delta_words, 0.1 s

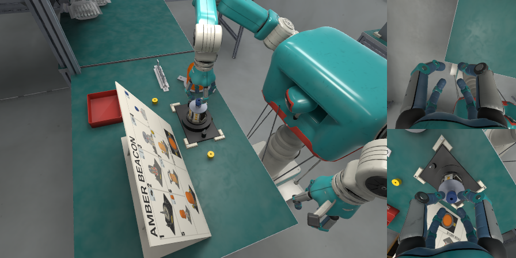R 58 500 512, 0 100 0, 32 0 -95, 36, tips 0 -25 123, 24 0 123, 0 24 123, -25 0 123. L 309 466 126, 1 100 0, -98 1 18, 36, tips 0 25 123, 25 0 123, 0 -25 123, -25 0 123. Camera 1398, 6 81 59, 100 -7 0

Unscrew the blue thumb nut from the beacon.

R down 16 near 1 tipaway 0 open 1t500499500i500500500m500500500r500500500 L right 0 close 1i500500500m500500500r500500500
